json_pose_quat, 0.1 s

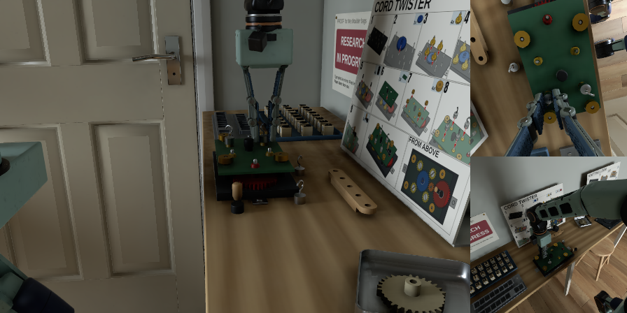R 510 153 69, 0 1 -100, -100 0 0, 17. Base. Camera 401 -610 261, 7 95 -30, 100 -8 -2
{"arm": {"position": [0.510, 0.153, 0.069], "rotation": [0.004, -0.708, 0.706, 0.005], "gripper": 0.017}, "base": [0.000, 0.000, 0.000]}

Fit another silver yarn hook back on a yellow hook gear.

{"arm": {"position": [0.510, 0.153, 0.056], "gripper": 0.000}}
